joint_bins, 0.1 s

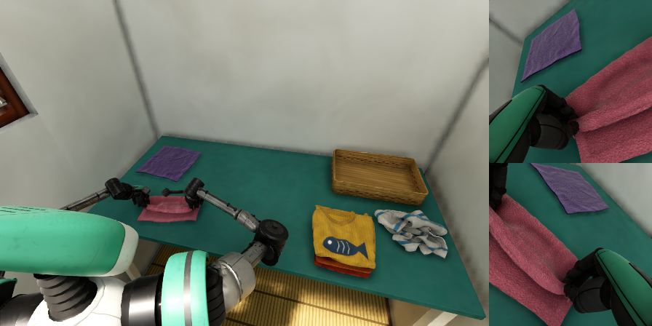R joints 65 46 -61 102 46 -69 51, 579 -139 833, -6 12 -99, 100 5 -5, 0, tips 16 49 120, 21 60 126, 3 56 125, -12 50 122, -28 52 110. L joints 88 32 -87 86 54 -62 51, 627 70 832, -4 1 -100, -98 18 4, 0, tips 18 -47 122, 21 -61 127, 3 -52 124, -13 -49 122, -27 -50 110. Torso joints 201. Base. Camera -174 -298 1651, 78 -9 -62, -14 -99 -4

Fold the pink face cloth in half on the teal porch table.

126 130 128 131 126 129 130 0 128 128 128 128 128 128 128 128 128 128 128 128 128 128 128 127 130 128 132 125 128 130 0 128 128 128 128 128 128 128 128 128 128 128 128 128 128 128 128 128 128 128
